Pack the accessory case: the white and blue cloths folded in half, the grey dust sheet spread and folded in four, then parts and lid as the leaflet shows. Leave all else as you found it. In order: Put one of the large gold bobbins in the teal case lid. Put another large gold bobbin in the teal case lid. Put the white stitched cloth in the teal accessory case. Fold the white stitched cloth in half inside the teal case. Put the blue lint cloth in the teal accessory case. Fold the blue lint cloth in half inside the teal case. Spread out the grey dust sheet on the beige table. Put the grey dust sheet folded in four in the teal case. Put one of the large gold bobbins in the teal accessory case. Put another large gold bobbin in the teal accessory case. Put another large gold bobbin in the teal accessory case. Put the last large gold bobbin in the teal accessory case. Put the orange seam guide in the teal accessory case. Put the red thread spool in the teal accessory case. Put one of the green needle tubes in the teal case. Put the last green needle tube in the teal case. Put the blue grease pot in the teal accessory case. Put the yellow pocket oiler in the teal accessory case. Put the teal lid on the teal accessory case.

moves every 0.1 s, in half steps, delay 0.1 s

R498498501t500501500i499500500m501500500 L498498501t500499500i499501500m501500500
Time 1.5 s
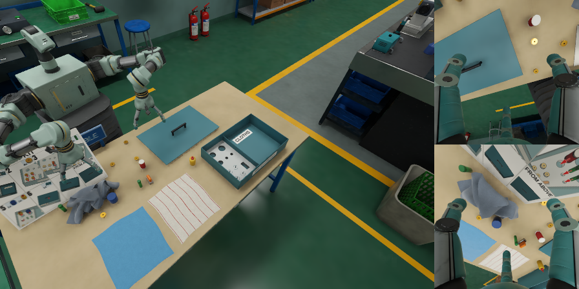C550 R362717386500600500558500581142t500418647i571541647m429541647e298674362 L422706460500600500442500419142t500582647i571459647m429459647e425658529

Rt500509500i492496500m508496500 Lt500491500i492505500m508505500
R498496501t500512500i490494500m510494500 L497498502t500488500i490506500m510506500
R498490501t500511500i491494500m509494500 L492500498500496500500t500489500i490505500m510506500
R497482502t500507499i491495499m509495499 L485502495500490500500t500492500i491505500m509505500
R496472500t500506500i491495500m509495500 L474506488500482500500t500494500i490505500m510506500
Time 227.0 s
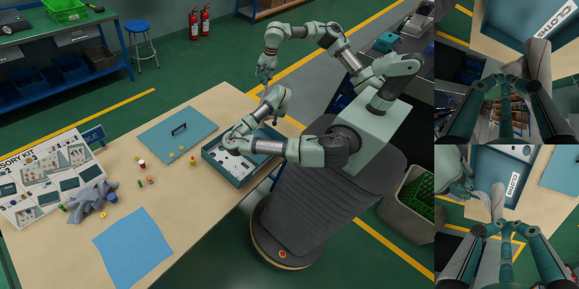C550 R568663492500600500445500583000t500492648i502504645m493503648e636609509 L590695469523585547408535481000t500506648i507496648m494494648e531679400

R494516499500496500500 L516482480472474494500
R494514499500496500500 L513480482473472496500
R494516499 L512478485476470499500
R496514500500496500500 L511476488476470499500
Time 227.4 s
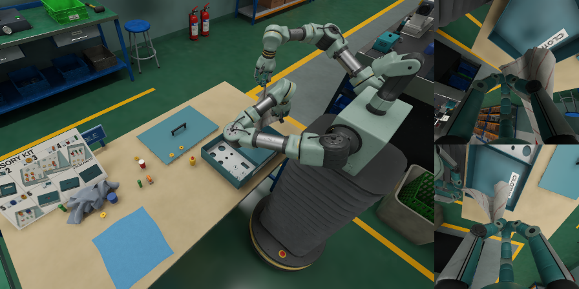C550 R566666492500600500443500582000t500492648i502504645m493503648e635611509 L592692465520591535414534462000t500506648i507496648m494494648e531673407

R496514500 L511476488477470501500
R496514500 L511476488477470501500
R494514499500498500500 L510476489477472501500
R494514499 L510476489478472500500
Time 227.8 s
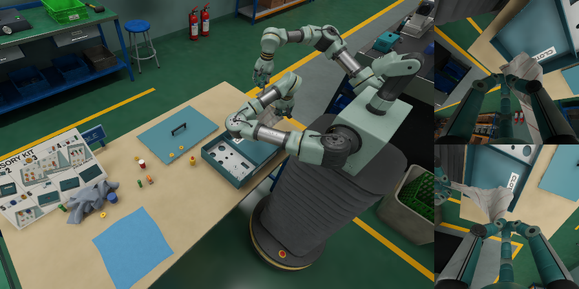C550 R565669493500600500442500581000t500492648i502504645m493503648e634613509 L593689463514596526422527443000t500506648i508496648m494494648e533666413

R496514498500496500500 L511474491478472500500
R497512499 L509474492481472503500
R497512499 L506474494483472504500
R497510499501498502500 L504474495484474505500
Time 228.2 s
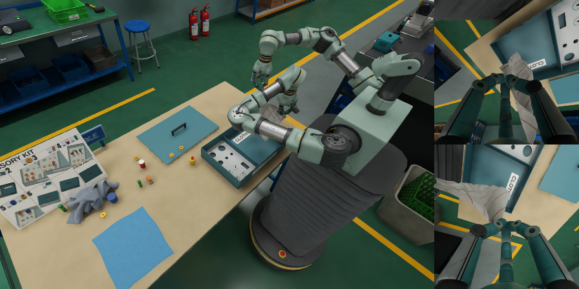C550 R564672493500600500441500580000t500492648i502504645m493503648e633615509 L594685461510598516433518428000t500506648i508496648m495494648e535660419

R497512499 L502474496486476504500
R496510498500496500500 L502474496485476507500
R497510499500496500500 L502474496487476506500
R496510498 L502474496487476506500
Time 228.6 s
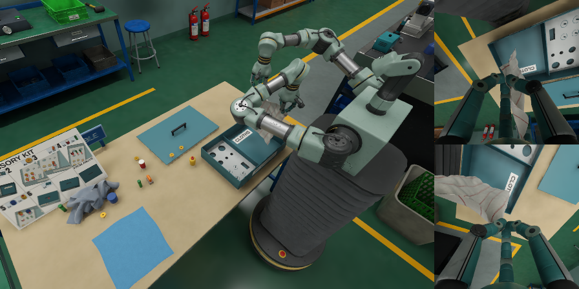C550 R563674493500600500440500580000t500492648i502504645m493503648e632616509 L594681461505600509443510418000t500506648i508496648m495493648e537654423

R497510499 L502474496487478506500e506454513
R499508498500498500500i470480470 L502478499490482506500
R500506500 L503482498492486505500
L502486499495490503500
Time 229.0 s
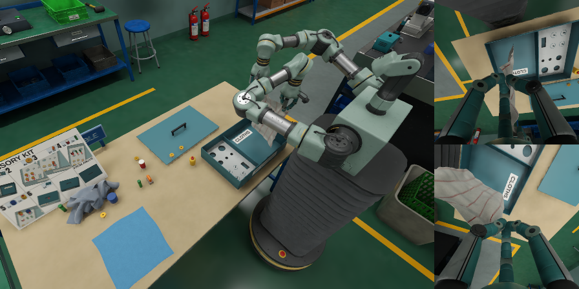C550 R562676493500600500438500579000t500492648i502503645m493503648e631617509 L594678460501600502454502411000t500506648i508497648m503493645e539646425

Lm525524470
Lm523523472
R501498497 Li460514466m521522474
Lt500477482i462506470m513521480
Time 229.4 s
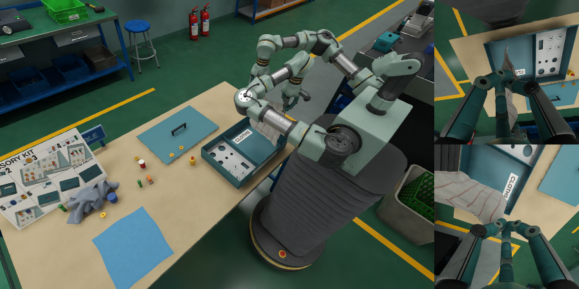C550 R562676493500600500438500579000t500492648i502503645m493503648e631618509 L594676460500600500457500410011t500494641i501516638m519495635e540644426

Lt500485488i473499481m506521487
Lt500486489i472500480m505521487
Li469501477m506522487
Lt500488491i468501476
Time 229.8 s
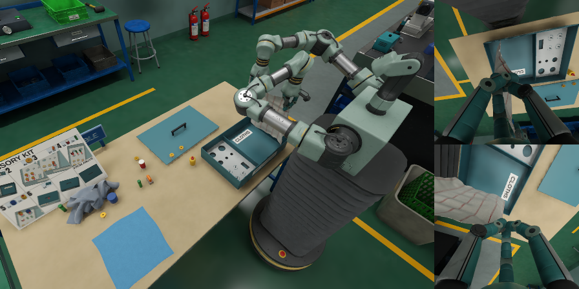C550 R561677493500600500438500579000t500492648i502503645m493503648e631618509 L593677460500600501457500410019t500487638i502516640m523494632e540644426

Lt500488490i468501475
L502498496m505522487
Lt500493493i472498479
Li473497481m502519490
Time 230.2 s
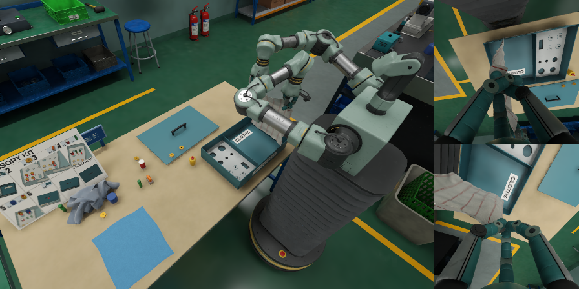C550 R562676493500600500438500579000t500492648i502503645m493503648e631618509 L594677460500600501456500410027t500482635i497520636m526498630e540644426

hold
hold
hold
hold
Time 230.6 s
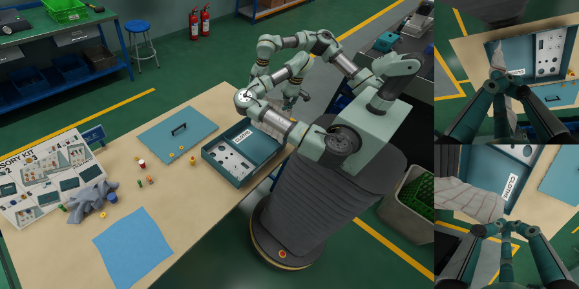C550 R561676493500600500438500579000t500492648i502503645m493503648e631618509 L593677460500600501457500410027t500482635i497520636m526498630e539644426

hold
hold
hold
Lt500494495
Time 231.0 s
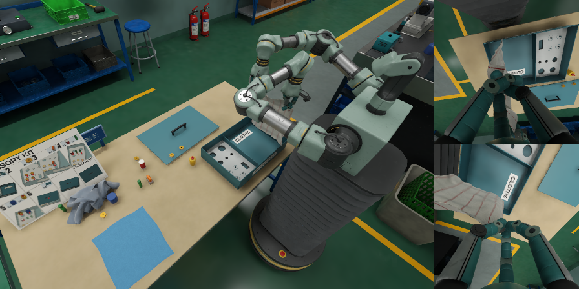C550 R562676493500600500438500579000t500492648i502503645m493503648e631618509 L593677460500600501457500410027t500482635i497520636m527498630e539644426

hold
hold
hold
hold
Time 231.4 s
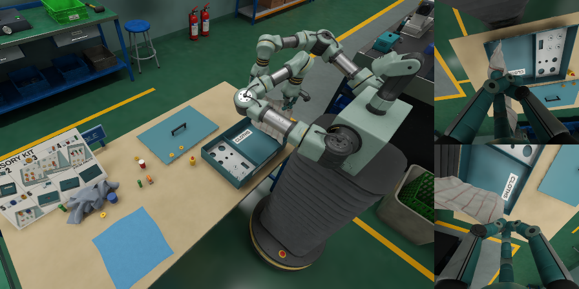C550 R562676493500600500438500579000t500492648i502503645m493503648e631618509 L594677460500600501457500410027t500482635i497520636m526498630e539644426

Lt500494494
hold
hold
hold
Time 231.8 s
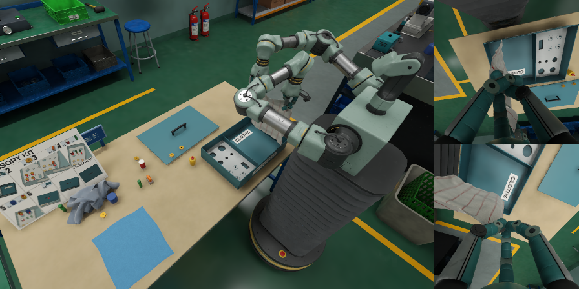C550 R561676493500600500438500579000t500492648i502503645m493503648e631618509 L594677460500600501457500410027t500482635i496520636m527498630e539644426

hold
hold
hold
hold
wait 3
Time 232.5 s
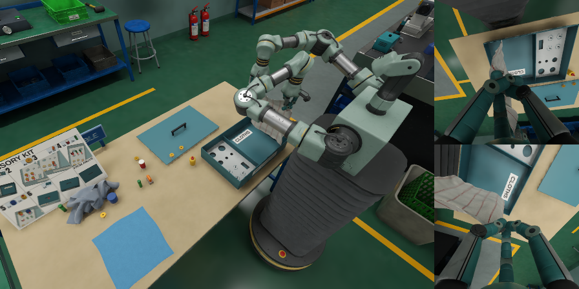C550 R561676493500600500438500579000t500492648i502503645m493503648e631618509 L594677460500600501457500410027t500483636i496520636m527498630e539644426

hold
hold
hold
hold
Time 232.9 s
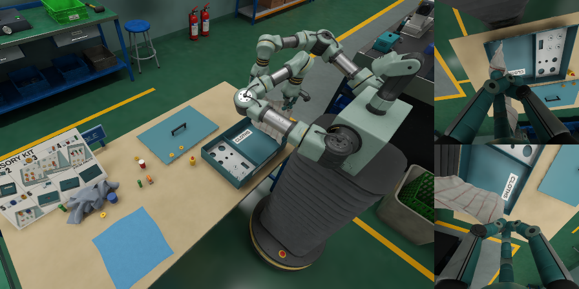C550 R561676493500600500438500579000t500492648i502503645m493503648e631618509 L594677460500600501457500410027t500483636i496520636m527498630e539644426

hold
hold
hold
hold
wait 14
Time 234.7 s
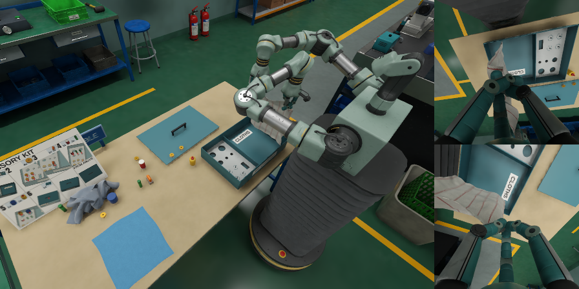C550 R562676493500600500438500579000t500492648i502503645m493503648e631618509 L594677460500600501457500410027t500483636i496520636m527498630e539644426

hold
hold
hold
Lt500521511i507478511m470500517
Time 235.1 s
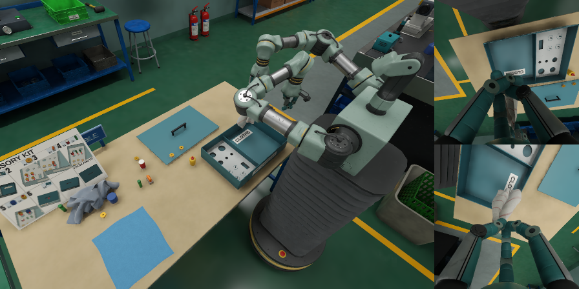C550 R561676493500600500438500579000t500492648i502503645m493503648e631618509 L594677460500600501457500410027t500483636i496520636m527498630e539644426

hold
Lm471500515
hold
hold
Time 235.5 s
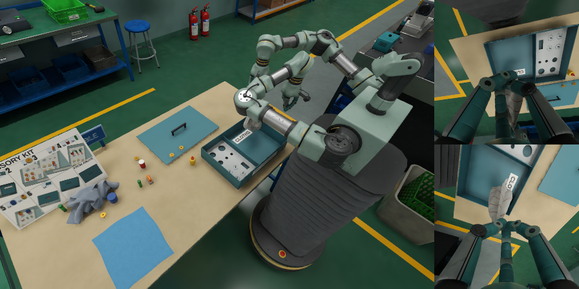C550 R562676493500600500438500579000t500492648i502503645m493503648e631618509 L594677460500600501457500410007t500497643i508514644m515495639e539644426

hold
Lt500506503i495486502
Li495487502m483503507
Lt500506503
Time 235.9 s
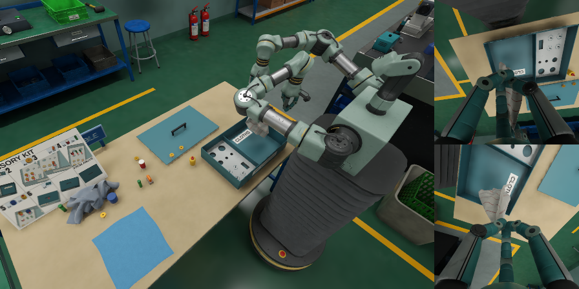C550 R562676493500600500438500579000t500492648i502503645m493503648e631618509 L594677460500600501457500410004t500498644i509511645m513495639e539644426

Lm483502507
hold
hold
Li494489501
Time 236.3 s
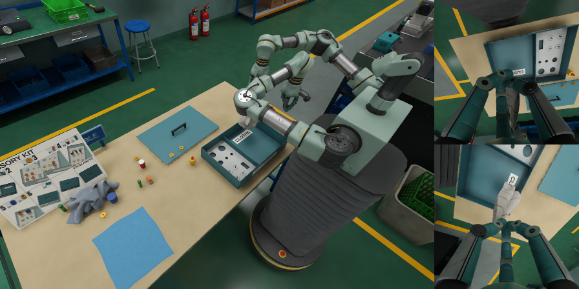C550 R561676493500600500438500579000t500492648i502503645m493503648e631618509 L594677460500600501457500410003t500499645i510510646m511494639e539644426

hold
hold
hold
Li494490501
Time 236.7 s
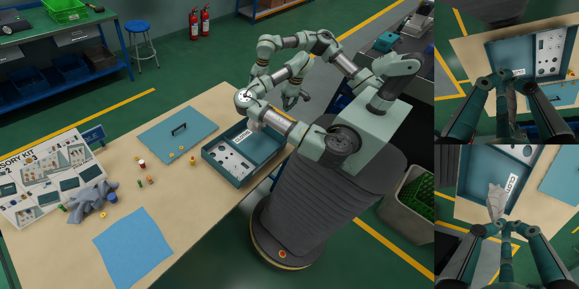C550 R562676493500600500438500579000t500492648i502503645m493503648e631618509 L594677460500600501457500410002t500499645i511510646m511494639e539644426

hold
Li494490501m484502507
hold
hold
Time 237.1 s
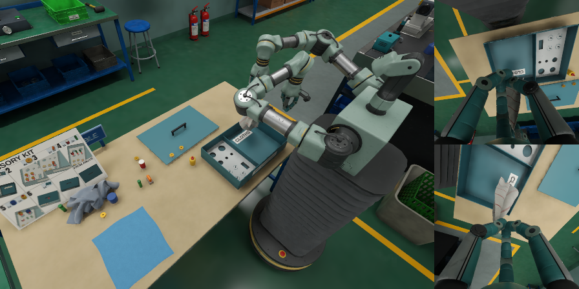C550 R561676493500600500438500579000t500492648i502503645m493503648e631618509 L594677460500600501457500410002t500500645i511510647m510494639e539644426

hold
hold
hold
hold
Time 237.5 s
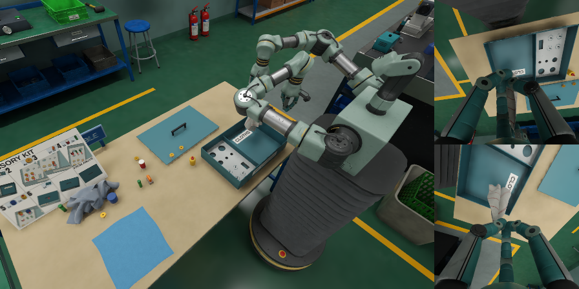C550 R562676493500600500438500579000t500492648i502503645m493503648e631618509 L594677460500600501457500410001t500501645i511509647m509494639e539644426

Lt500503501i493491500m487503506
hold
Li492491500m487503505
Lt500502501i491492499m488503505
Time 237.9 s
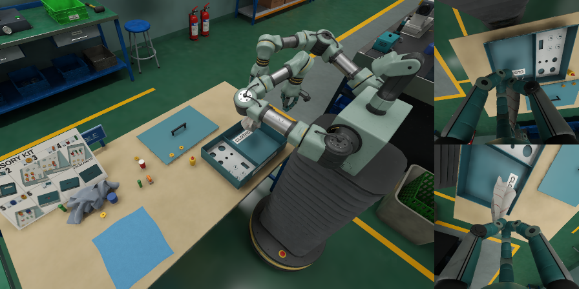C550 R561676493500600500438500579000t500492648i502503645m493503648e631618509 L594677460500600501457500410001t500501645i511509647m509494640e539644426

hold
Lt500501501
Li491492499
Lt500502501
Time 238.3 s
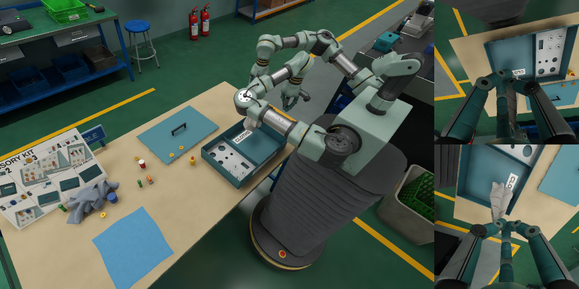C550 R561676493500600500438500579000t500492648i502503645m493503648e631618509 L594677460500600501457500410001t500501645i511509647m509494639e539644426

hold
hold
hold
hold
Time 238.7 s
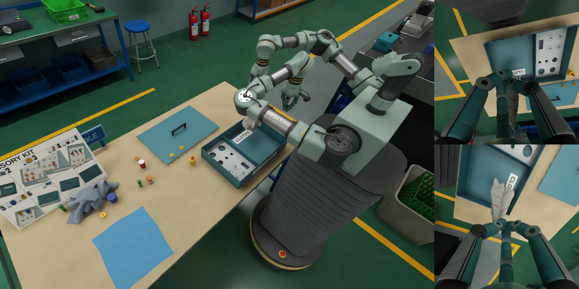C550 R561676493500600500438500579000t500492648i502503645m493503648e631618509 L594677460500600501457500410001t500501645i511509647m509493639e539644426

hold
hold
hold
Li490492499
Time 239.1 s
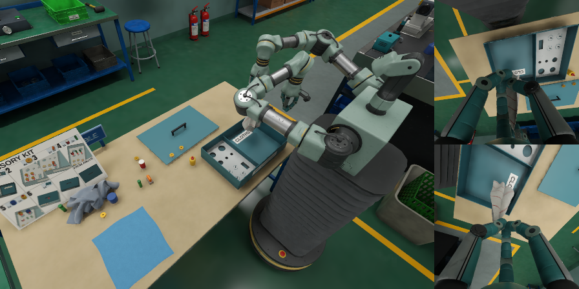C550 R561676493500600500438500579000t500492648i502503645m493503648e631618509 L594677460500600501457500410001t500501645i511509647m509493639e539644426

hold
hold
Lt500503501
hold
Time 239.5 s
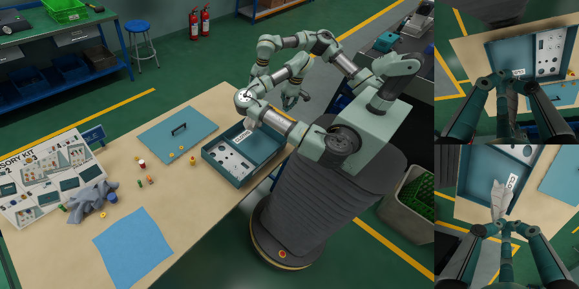C550 R561676493500600500438500579000t500492648i502503645m493503648e631618509 L594677460500600501457500410001t500501645i511509647m509493639e539644426

hold
Lt500502501m489503505
hold
hold
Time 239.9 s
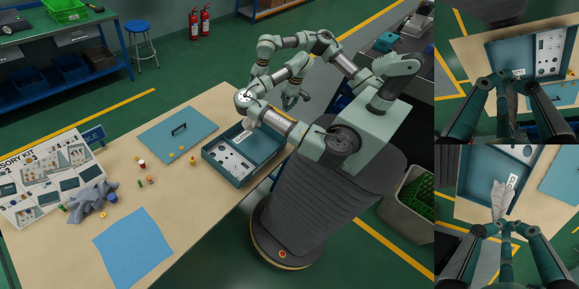C550 R561676493500600500438500579000t500492648i502503645m493503648e631618509 L594677460500600501457500410001t500501645i511509647m509494639e539644426

hold
hold
hold
hold
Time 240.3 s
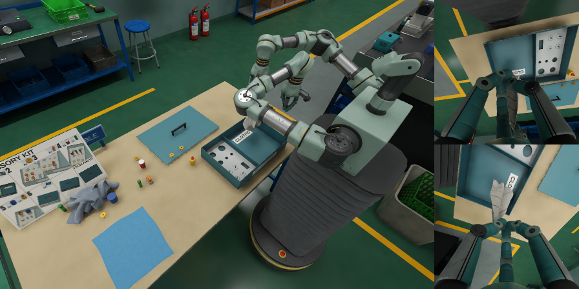C550 R561676493500600500438500579000t500492648i502503645m493503648e631618509 L594677460500600501457500410001t500501645i511509647m509494639e539644426

hold
hold
Lm489502505
hold
